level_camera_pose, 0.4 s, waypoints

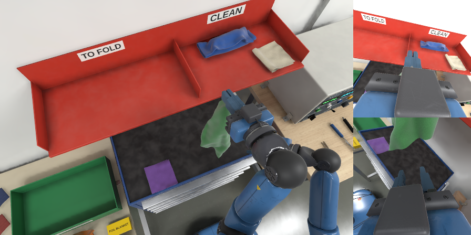R 262 749 253, -77 50 39, 19 -41 89, 40. L 123 476 294, -36 24 90, 93 0 37, 2. Base. Camera 991, -2 90 44, 100 2 0
R565687313423550539519459589040 L531619324464524590593500537002 B500500500

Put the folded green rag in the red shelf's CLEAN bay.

R569672321416542535539500592040 L531619324464524590593500537000
